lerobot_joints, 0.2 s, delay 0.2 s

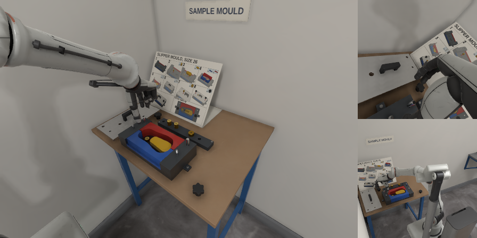R joints -21 7 112 17 29 -42, 595 265 107, 4 3 -100, 81 59 5, 95, tips 21 10 177, 34 127 178, 9 126 178, -14 58 94, -30 55 85. Torso joints 386. Base. Camera 226 -292 525, 60 54 -59, 64 -77 -6
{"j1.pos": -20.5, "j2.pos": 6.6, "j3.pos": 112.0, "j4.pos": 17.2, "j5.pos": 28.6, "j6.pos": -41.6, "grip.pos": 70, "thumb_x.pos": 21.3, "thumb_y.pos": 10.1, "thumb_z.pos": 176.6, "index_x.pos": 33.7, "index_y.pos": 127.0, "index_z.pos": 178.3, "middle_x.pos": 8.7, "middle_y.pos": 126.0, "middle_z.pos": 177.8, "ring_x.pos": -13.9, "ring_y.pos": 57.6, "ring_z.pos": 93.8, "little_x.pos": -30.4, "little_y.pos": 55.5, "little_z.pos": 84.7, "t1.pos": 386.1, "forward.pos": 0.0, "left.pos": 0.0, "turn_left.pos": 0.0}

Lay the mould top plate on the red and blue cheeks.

{"j1.pos": -19.9, "j2.pos": 10.5, "j3.pos": 107.0, "j4.pos": 26.1, "j5.pos": 36.3, "j6.pos": -60.7, "grip.pos": 46, "thumb_x.pos": 21.2, "thumb_y.pos": 26.4, "thumb_z.pos": 176.6, "index_x.pos": 33.7, "index_y.pos": 108.4, "index_z.pos": 178.3, "middle_x.pos": 8.7, "middle_y.pos": 106.1, "middle_z.pos": 177.9, "ring_x.pos": -14.0, "ring_y.pos": 57.6, "ring_z.pos": 93.0, "little_x.pos": -29.5, "little_y.pos": 55.5, "little_z.pos": 84.3, "t1.pos": 386.1, "forward.pos": -0.1, "left.pos": 0.0, "turn_left.pos": 0.0}
